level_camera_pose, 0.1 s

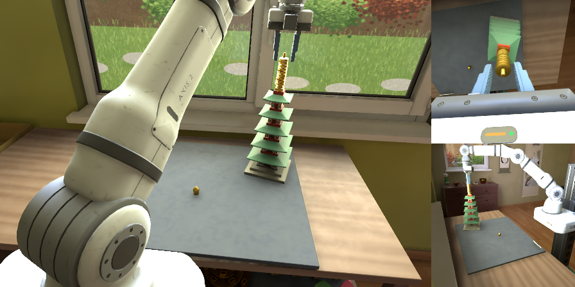R 199 196 817, 0 100 -1, 99 0 -15, 36. Base. Camera 600, 1 51 86, 100 -2 0
R550549454500600499599500485036 B500500500

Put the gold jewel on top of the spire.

R550549454500600499599500485037
